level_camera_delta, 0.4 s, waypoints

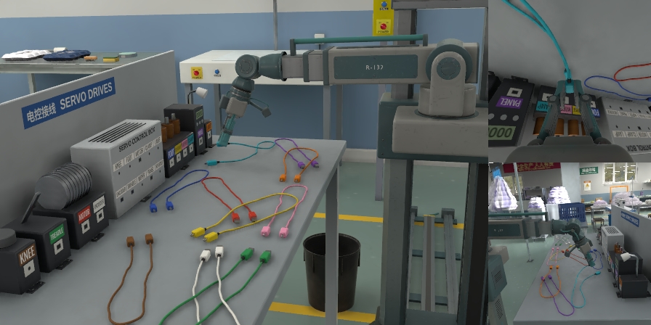R -78 460 1720, -37 93 -5, 13 0 -99, 14. Base. Camera 537, -1 30 96, 100 4 0

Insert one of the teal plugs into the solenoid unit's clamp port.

R462509530500544500486
